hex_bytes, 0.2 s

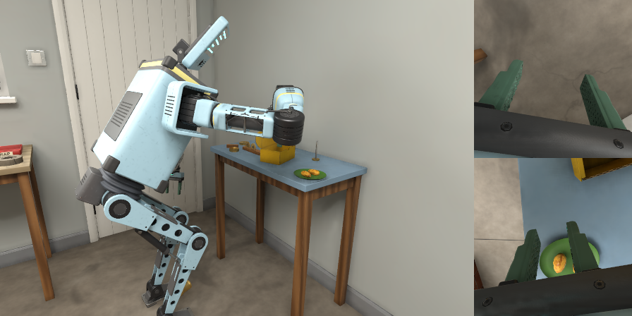R 195 272 1181, 0 100 0, 66 0 75, 32. L -381 661 1568, -7 97 -21, -97 -2 24, 67. Base. Camera 1140, 0 28 96, 100 0 0

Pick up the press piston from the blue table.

800800800800800800B6780080080080080080064C83C7EB800
